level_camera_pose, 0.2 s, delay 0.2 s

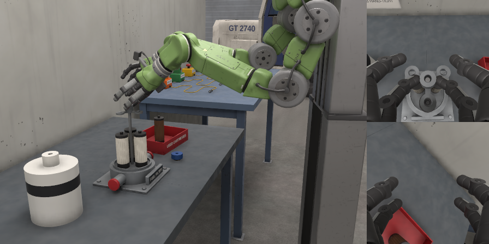R -211 270 1411, -74 64 19, -24 -52 82, 80, tips 18 -48 146, 18 48 147, -18 48 147, -18 -48 147. L -178 259 1133, -71 65 29, 38 1 92, 59, tips 19 37 147, 18 -38 146, -18 -18 149, -18 19 149. Base. Camera 524, 0 28 96, 100 1 0
R447568603426564519476448582080t500500500i500500500m500500500r500500500 L456565533429565529538501592059t500500500i500500500m500500500r500500500 B500500500

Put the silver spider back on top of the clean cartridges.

Ri500500499 L456578533m500512496r500488496
